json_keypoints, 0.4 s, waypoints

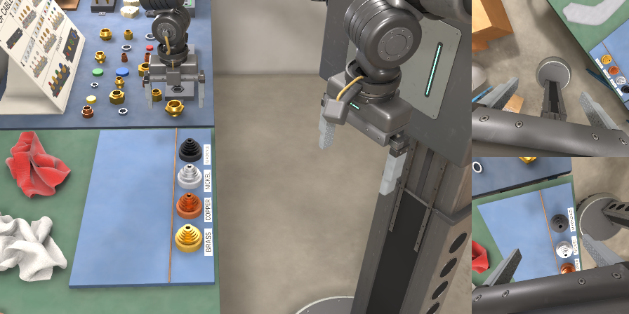R 283 -486 177, 0 0 -100, -83 55 0, 110. L 362 136 465, 0 0 -100, 0 -100 0, 110. Camera 895 547 1020, -47 -60 -65, -80 60 2
{"right": {"points": [283.1, -485.8, 297.1, 337.3, -521.6, 177.1, 228.8, -449.9, 177.1]}, "left": {"points": [362.4, 136.0, 585.0, 362.5, 71.0, 465.0, 362.3, 201.0, 465.0]}}

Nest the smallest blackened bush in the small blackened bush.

{"done": true}
